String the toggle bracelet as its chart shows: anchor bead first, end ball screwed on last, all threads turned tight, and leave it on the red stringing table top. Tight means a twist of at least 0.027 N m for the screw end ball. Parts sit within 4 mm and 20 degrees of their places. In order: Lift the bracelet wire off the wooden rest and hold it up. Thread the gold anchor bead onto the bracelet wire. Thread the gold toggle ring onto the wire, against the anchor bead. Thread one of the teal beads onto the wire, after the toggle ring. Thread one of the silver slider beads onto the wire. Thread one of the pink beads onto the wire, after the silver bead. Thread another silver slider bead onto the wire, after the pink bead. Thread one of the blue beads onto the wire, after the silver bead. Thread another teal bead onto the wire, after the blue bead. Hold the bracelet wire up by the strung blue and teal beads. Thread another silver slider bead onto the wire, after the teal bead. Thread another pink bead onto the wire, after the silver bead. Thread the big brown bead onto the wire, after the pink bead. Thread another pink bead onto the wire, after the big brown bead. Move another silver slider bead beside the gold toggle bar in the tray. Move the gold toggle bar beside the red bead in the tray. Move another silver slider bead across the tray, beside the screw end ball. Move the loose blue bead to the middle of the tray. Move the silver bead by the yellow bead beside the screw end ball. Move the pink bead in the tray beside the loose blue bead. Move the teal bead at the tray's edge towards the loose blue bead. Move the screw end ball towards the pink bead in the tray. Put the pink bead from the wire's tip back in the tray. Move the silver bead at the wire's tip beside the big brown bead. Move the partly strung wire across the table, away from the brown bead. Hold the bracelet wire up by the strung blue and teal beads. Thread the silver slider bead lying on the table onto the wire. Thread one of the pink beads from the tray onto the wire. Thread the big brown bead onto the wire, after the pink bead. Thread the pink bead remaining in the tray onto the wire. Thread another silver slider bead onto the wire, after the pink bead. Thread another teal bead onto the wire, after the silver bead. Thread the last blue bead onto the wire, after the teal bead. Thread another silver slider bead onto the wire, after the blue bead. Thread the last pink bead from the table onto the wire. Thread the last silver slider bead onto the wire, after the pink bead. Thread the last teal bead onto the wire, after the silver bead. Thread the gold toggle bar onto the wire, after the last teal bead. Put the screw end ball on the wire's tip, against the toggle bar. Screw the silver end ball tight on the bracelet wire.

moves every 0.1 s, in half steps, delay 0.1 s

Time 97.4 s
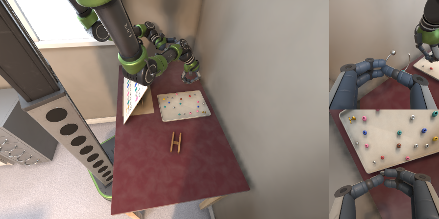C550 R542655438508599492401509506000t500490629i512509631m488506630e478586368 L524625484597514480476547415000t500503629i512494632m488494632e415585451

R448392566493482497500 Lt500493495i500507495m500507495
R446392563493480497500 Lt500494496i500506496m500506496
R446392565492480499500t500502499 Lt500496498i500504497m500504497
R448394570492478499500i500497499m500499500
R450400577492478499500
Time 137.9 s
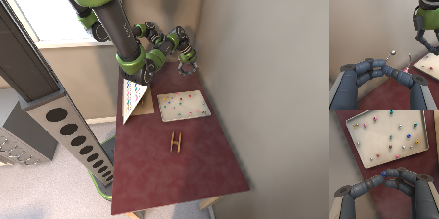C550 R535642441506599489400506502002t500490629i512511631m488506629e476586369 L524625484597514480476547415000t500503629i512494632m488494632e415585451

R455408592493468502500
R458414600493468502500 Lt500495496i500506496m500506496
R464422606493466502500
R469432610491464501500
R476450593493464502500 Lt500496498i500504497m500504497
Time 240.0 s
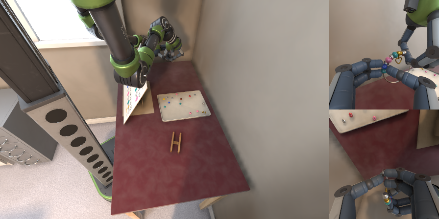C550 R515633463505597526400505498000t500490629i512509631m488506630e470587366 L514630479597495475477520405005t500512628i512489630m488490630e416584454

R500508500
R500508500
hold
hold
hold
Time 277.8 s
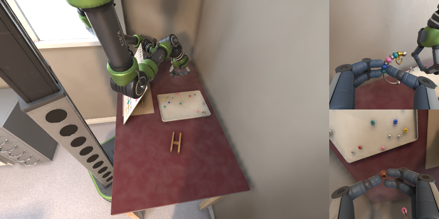C550 R523646443500599517400499503006t500487628i512514631m488506630e469590355 L514631479597495475477519405005t500511628i512489630m488489631e416584454

R465408587513474500500
R471430583508478501500t500502500i500496498
R478452571506482500500
R486474544
R494486523
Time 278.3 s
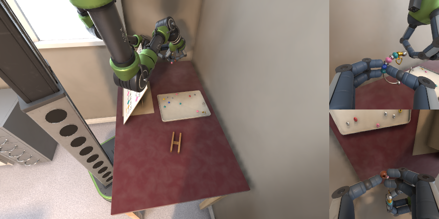C550 R517630459496597524401500487005t500487629i512513631m488506630e471588363 L514631479597495476477520405005t500511628i512489630m488489631e416584454

hold
hold
hold
hold
hold
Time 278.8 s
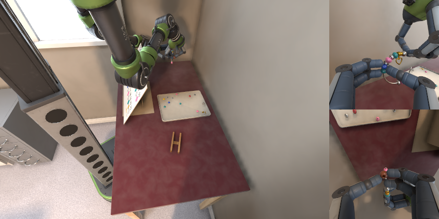C550 R516629462496597525401500484005t500487629i512513631m488506630e471587365 L514630479597495475477520405005t500511628i512489630m488489631e416584454

hold
hold
hold
hold
hold
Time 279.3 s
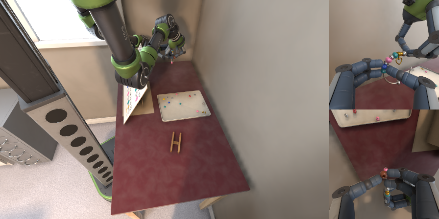C550 R516629462496597525401500484005t500487629i512513631m488506630e471587365 L514630479597495475477520405005t500511628i512489630m488489631e416584454

hold
hold
hold
hold
hold
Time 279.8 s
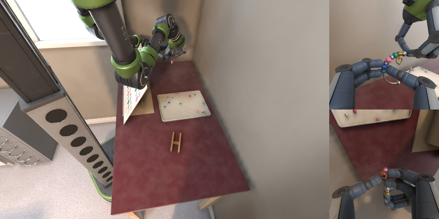C550 R516629462496597525401500484005t500487629i512513631m488506630e471587365 L514631479597495475477520405005t500511628i512489630m488489631e416584454

hold
hold
Lt500496498
hold
hold
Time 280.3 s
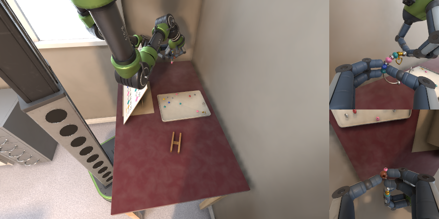C550 R516629462496597525401500484005t500487629i512513631m488506630e471587365 L514630479597495475477520405005t500511628i512489630m488489631e416584454

hold
hold
hold
hold
hold
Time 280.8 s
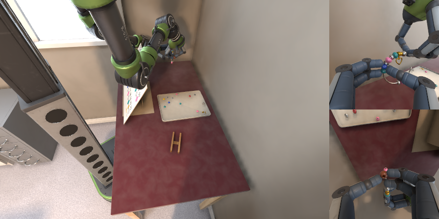C550 R516629462496597525401500484005t500487629i512513631m488506630e471587365 L514630479597495475477520405005t500511628i512489630m488489631e416584454

hold
hold
R494508500
R489516502
R488524504
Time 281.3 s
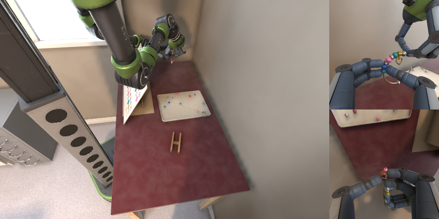C550 R516629462496597525401500484005t500487629i512513631m488506630e471587365 L514630479597495475477520405005t500511628i512489630m488489631e416584454

R492524504
R497518503
R499514502
R497510501
R497510501
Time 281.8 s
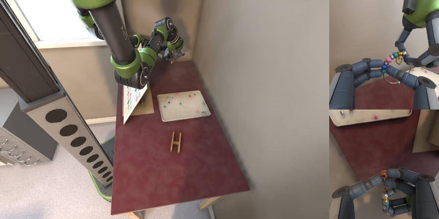C550 R515633463496597525401500484005t500487629i512513631m488506630e471587365 L514630479597495475477520405005t500511628i512489630m488489631e416584454

R497508501
R498508499
hold
hold
hold
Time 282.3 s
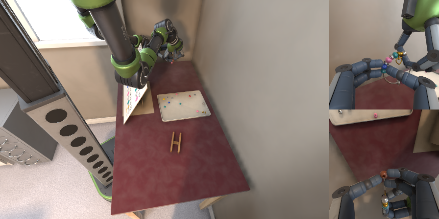C550 R514635463496597525401500484005t500487629i512513631m488506630e471587365 L514630479597495475477520405005t500511628i512489630m488489631e416584454

hold
hold
hold
Rt500503499m500499500
hold
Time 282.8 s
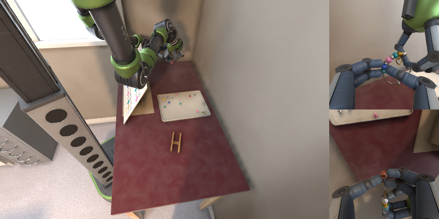C550 R514635463496597525401500484005t500487629i512513631m488506630e471587365 L514631479597495475477520405005t500511628i512489630m488489631e416584454

Lt500497499i500505497m500505498
hold
Rt500502499i500497499
hold
Rm500501500
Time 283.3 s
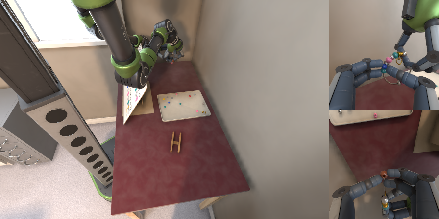C550 R514635463496597525401500484005t500488629i512513631m488505630e471587365 L514631479597495475477520405005t500512629i512490630m488490631e416584454

hold
hold
hold
hold
hold
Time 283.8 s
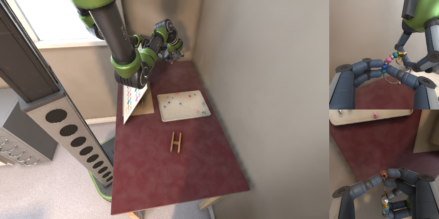C550 R514635463496597525401500484005t500488629i512514631m488506630e471587365 L514630479597495475477520405005t500512629i512490630m488490631e416584454

hold
hold
hold
hold
R500504500
R500508500
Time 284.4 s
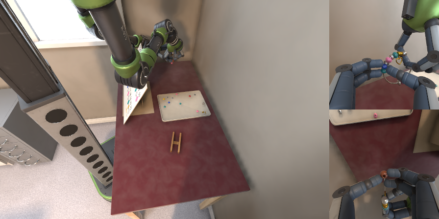C550 R514635463496597525401500484005t500488629i512514631m488506630e471587365 L514631479597495475477520405005t500512629i512490630m488490631e416584454

R499510502
R499510502
hold
hold
hold
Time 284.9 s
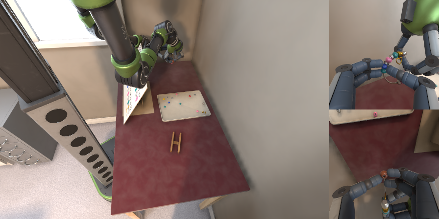C550 R514637464496597525401500484005t500488629i512514631m488506630e471587365 L514631479597495475477520405005t500512629i512490630m488490631e416584454

R499500497
hold
hold
hold
hold
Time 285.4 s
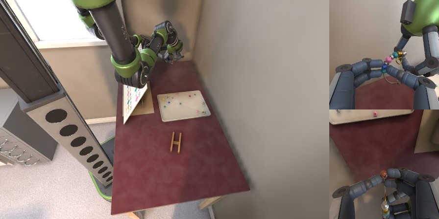C550 R514637464496597525401500484005t500488629i512514631m488506630e471587365 L514630479597495475477520405005t500512629i512490630m488490631e416584454

hold
hold
hold
hold
hold
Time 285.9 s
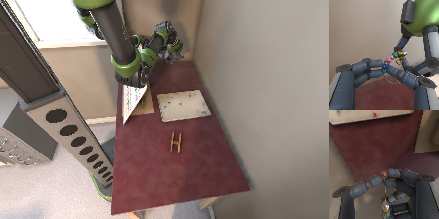C550 R514637464496597525401500484005t500488629i512514631m488506630e471587365 L514631479597495475477520405005t500512629i512490630m488490631e416584454

hold
hold
hold
hold
hold
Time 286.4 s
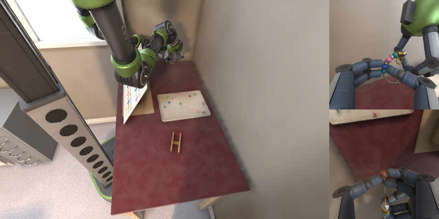C550 R514637464496597525401500484005t500488629i512514631m488506630e471587365 L514631479597495475477520405005t500512629i512490630m488490631e416584454

hold
hold
hold
Rt500501499i500498499
Rt500501500i500499500
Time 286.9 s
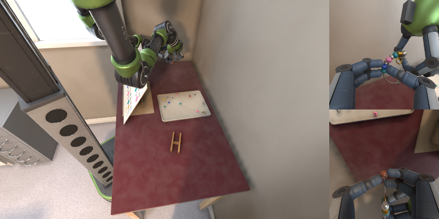C550 R514637464496597525401500484005t500488629i512514631m488506630e471587365 L514631479597495475477520405005t500512629i512490630m488490631e416584454

Rt500499500i500501500m500501500
Rt500497500i500503500m500503500
Rt500496500i500504500m500505500
Rt500493500i500506500m500510501
Rt500495500i500503500m500510501
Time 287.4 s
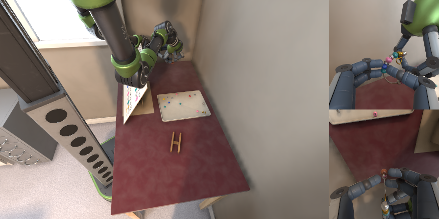C550 R514637464496597525401500484012t500484629i512517631m488509630e471587365 L514631479597495475477520405005t500512629i512490630m488490631e416584454

Rt500497500i500501499
hold
hold
R499498497
R500494496
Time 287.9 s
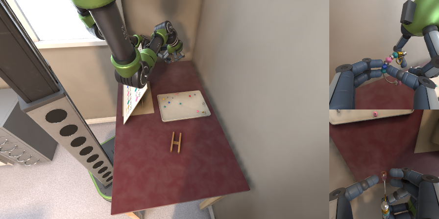C550 R514637464496597525401500484021t500480629i512519630m488518631e471587365 L514631479597495475477520405005t500512629i512490630m488490631e416584454

R500490496
R500480494
R505480481t500501500i500499500m500499500
R516490457499500502500t500503498i500498499m500498499
R529510428499502504500t500501500i500499500m500499500
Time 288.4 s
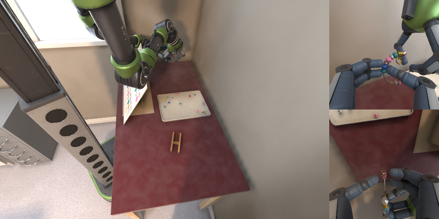C550 R515635463496597525401500484020t500481629i512518630m488518631e471587365 L514631479597495475477520405005t500512629i512490630m488490631e416584454

R542532405497504503500t500503499i500498499m500498499
R548548392497504503500t500500501i500500501m500500501
R554558390496504500500
R557564391496506500500i500500501
R562566395494506500500
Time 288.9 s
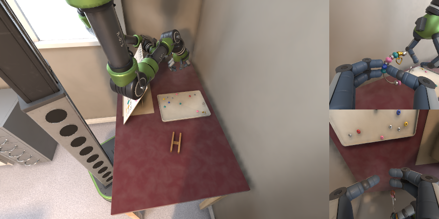C550 R522641447494597524401498486018t500483629i512517631m488517631e469590354 L514630479597495475477520405005t500512629i512490630m488490631e416584454

R565570398494506500500
R568572404492508499500
R570572404490508498500
R571570405488510498500
R571568405486510497500
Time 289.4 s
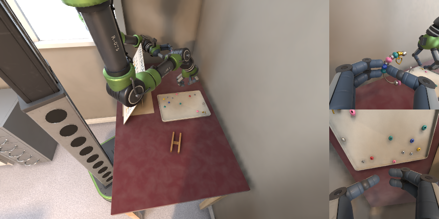C550 R535654428495598519401497490018t500482629i512517631m488517631e468591347 L514630479597495475477520405005t500512629i512490630m488490631e416584454

R570568402484510496500
R569566400482512496500
R565566398481512495500
R556564406481514495500
R541558424481514495500
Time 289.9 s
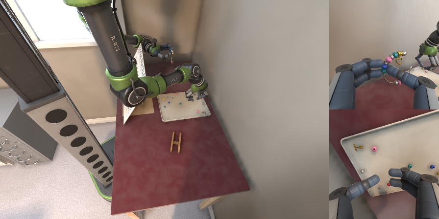C550 R549669408498600509400498498018t500482629i512517631m488517631e470590347 L514630479597495475477520405005t500512629i512490630m488490631e416584454

R526546448482512496500
R513530471
hold
hold
hold
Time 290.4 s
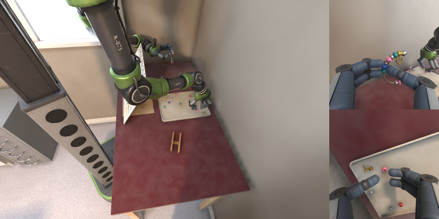C550 R554676399500600500400500504018t500482629i512517631m488517631e473590349 L514631479597495475477520405005t500512629i512490630m488490631e416584454

hold
hold
hold
hold
hold
hold
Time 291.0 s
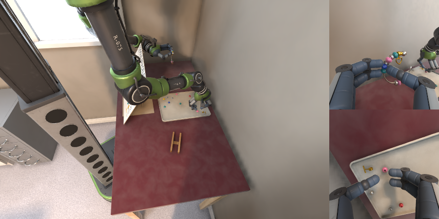C550 R554676399500600500400500504018t500482629i512517631m488517631e473590350 L514631479597495475477520405005t500512629i512490630m488490631e416584454

hold
hold
hold
hold
hold
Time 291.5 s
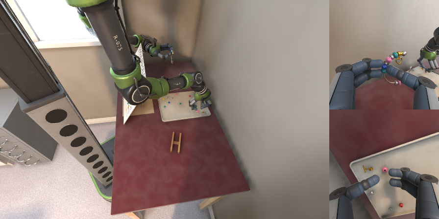C550 R554676399500600500400500504018t500482629i512517631m488517631e473590350 L514630479597495475477520405005t500512629i512490630m488490631e416584454

hold
hold
hold
Lt500496497i500504497
hold
hold
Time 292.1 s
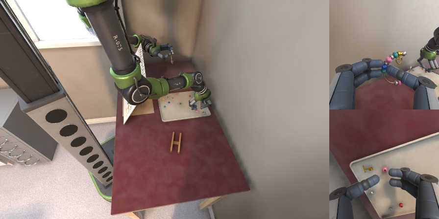C550 R554676399500600500400500504018t500482629i512517631m488517631e473590350 L514630479597495475477520405005t500512629i512490630m488490631e416584454

hold
hold
hold
hold
hold
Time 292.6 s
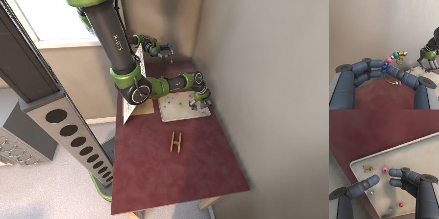C550 R554676399500600500400500504018t500482629i512517631m488517631e473590350 L514630479597495475477520405005t500512628i512490630m488490631e416584454

hold
hold
R496508499501500496500
R496520500501502492500
R494528500
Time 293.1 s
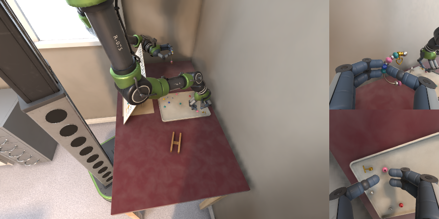C550 R554676399500600500400500505018t500482629i512517631m488517631e473590350 L514630479597495475477520405005t500512628i512490630m488490631e416584454

R496528500
R498524499
R498518499
hold
hold
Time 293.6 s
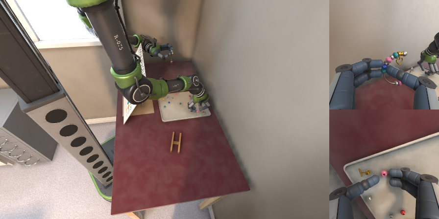C550 R554682400503600500400503505018t500482629i512517631m488517631e474590350 L514630479597495475477520405005t500512628i512490630m488490631e416584454

R499502497
Rt500504500i500496500m500495500
Rt500505500i500495500
Ri500495500m500495500
Rt500505500i500495500m500495500
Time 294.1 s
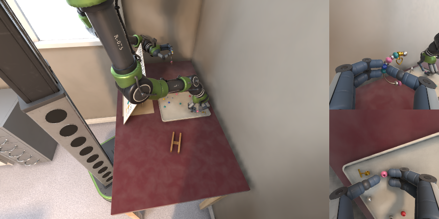C550 R554682400504600500400504505014t500484629i512516631m488515631e474590351 L514630479597495475477520405005t500512628i512490630m488490631e416584454

Rt500504501i500495500m500495500 Lt500497499i500504498m500505497
Rt500500501i500499500m500495500
Rm500495499
Rt500501499i500498499m500499499
Rt500504498i500496498m500499499
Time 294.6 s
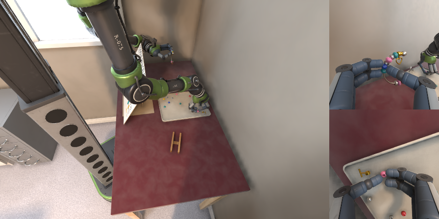C550 R554682400504600500400504505004t500488630i512512631m488507631e474590351 L514630479597495475477520405005t500512628i512490630m488490630e416584454

hold
hold
hold
hold
R496494499
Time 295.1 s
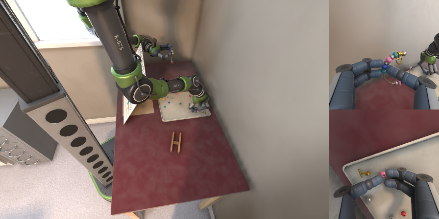C550 R554682400504600500400504505002t500489629i512511631m488507630e474590351 L514630479597495475477520405005t500512628i512490630m488490630e416584454

R496488499
R498480499
R499472497
R501464498
R499460497
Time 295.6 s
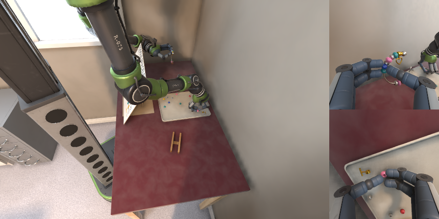C550 R554681400503600500400503505002t500490629i512511631m488507630e473590350 L514630479597495475477520405005t500512628i512490630m488490630e416584454

R500468500
R498480499
hold
hold
hold
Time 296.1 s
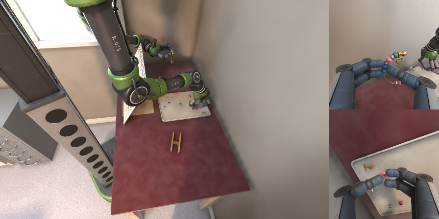C550 R554675400503600500400503505002t500490629i512511631m488507630e472590348 L514630479597495475477520405005t500512628i512490630m488490630e416584454

hold
hold
hold
hold
hold
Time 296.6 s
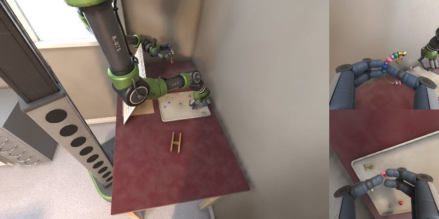C550 R554675400503600500400503505002t500490629i512511631m488507630e472590348 L514630479597495475477520405005t500512628i512490630m488490630e416584454

hold
hold
hold
hold
hold
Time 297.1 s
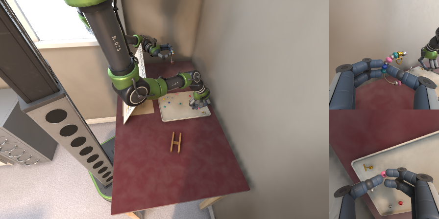C550 R554675400503600500400503505002t500490629i512511631m488507630e472590348 L514630479597495475477520405005t500512628i512490630m488490630e416584454

hold
hold
R493482506503492499500
R487464519506484500500
R470438542511474500500i500495497
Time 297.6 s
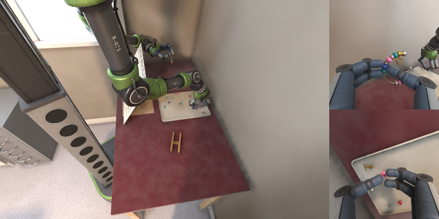C550 R553674400504600500400504504002t500490629i512511631m488507630e471590348 L514631479597495475477520405005t500512628i512490630m488490630e416584454

R457420565513470500500
R442412583513470500500
R437410594510472502500
R433414601510474502500
R432416603510476502500
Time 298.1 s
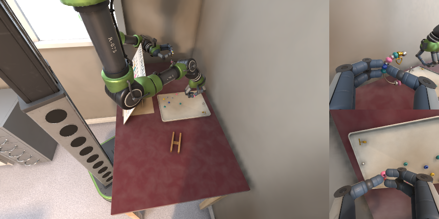C550 R545659414503600508401504486002t500490629i512511631m488507630e467591345 L514630479597495475477520405005t500512628i512490630m488490630e416584454

R431418605510478502500
R429418606510478502500
R429420606510478502500
R428420608510478502500
R428422608510476502500
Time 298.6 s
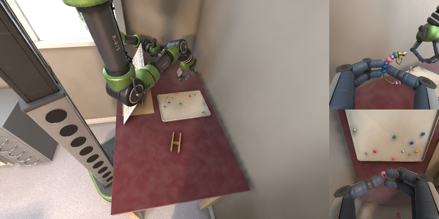C550 R532644434501599514404505472002t500490629i512511631m488507630e467590348 L514630479597495475477520405005t500512628i512490630m488490630e416584454

R427426610510476502500
R427430610512472502500
R431438607512468502500
R443454584513468500500
R462472556513472500500
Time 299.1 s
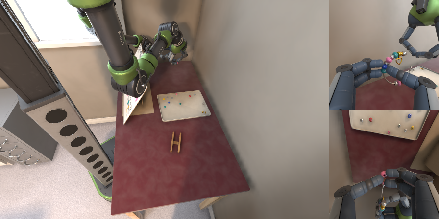C550 R518631455497598520411507456002t500490629i512511631m488507630e470589356 L514631479597495476477520405005t500512628i512490630m488490630e416584454

R479488528
hold
Rt500501500
R498498499502498501500
hold
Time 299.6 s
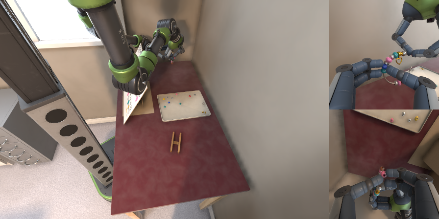C550 R515628461495597525415509447002t500490629i512511631m488507630e470589359 L514630479597495475477520405005t500512628i512490630m488490630e416584454

hold
hold
hold
hold
hold
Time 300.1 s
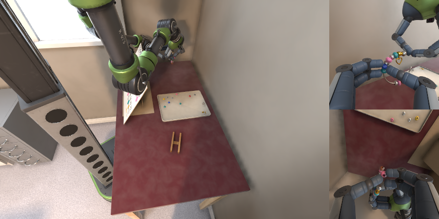C550 R515628461494597525416509447003t500489629i512511631m488507630e470589359 L514631479597495475477520405005t500512628i512490630m488490630e416584454

hold
hold
hold
hold
hold
